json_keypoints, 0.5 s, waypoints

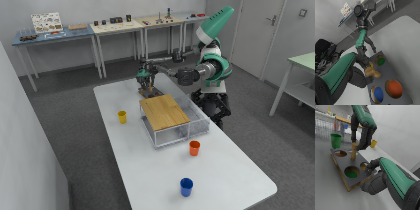R 541 55 48, -29 32 -90, 19 94 28, 40, tips 15 19 124, 24 74 125, 6 74 125, -10 41 66, -22 39 59. L 474 144 112, 0 0 -100, -74 67 0, 23, tips 15 -27 124, 24 -67 126, 6 -63 125, -10 -41 58, -21 -40 53. Base. Camera 156 1519 930, 15 -79 -59, -98 -17 -2
{"right": {"points": [575.8, 17.0, 156.2, 535.2, 27.1, 39.7, 546.5, 83.8, 56.3], "thumb": [15.3, 18.9, 124.0], "index": [23.5, 74.0, 125.2], "middle": [6.3, 74.3, 125.2], "ring": [-10.2, 40.6, 66.0], "little": [-21.7, 39.3, 59.4]}, "left": {"points": [474.2, 144.7, 232.2, 458.1, 158.9, 112.2, 489.9, 129.8, 112.2], "thumb": [15.4, -27.0, 124.0], "index": [23.8, -67.0, 125.6], "middle": [6.4, -63.2, 124.6], "ring": [-9.6, -40.8, 57.7], "little": [-21.4, -40.4, 52.5]}, "base": [0.0, 0.0, 0.000]}

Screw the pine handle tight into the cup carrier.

{"right": {"points": [576.7, 18.0, 149.9, 535.2, 26.5, 33.8, 546.6, 83.1, 49.2], "thumb": [15.4, 18.9, 124.0], "index": [23.5, 74.5, 125.9], "middle": [5.3, 73.7, 126.2], "ring": [-10.2, 40.6, 66.4], "little": [-21.2, 39.6, 59.5]}, "left": {"points": [475.9, 142.0, 232.9, 476.5, 155.9, 112.9, 475.1, 127.9, 113.0], "thumb": [17.1, -43.4, 119.2], "index": [22.1, -56.2, 122.9], "middle": [6.2, -56.7, 122.0], "ring": [-10.6, -41.7, 56.8], "little": [-21.6, -42.2, 50.9]}}
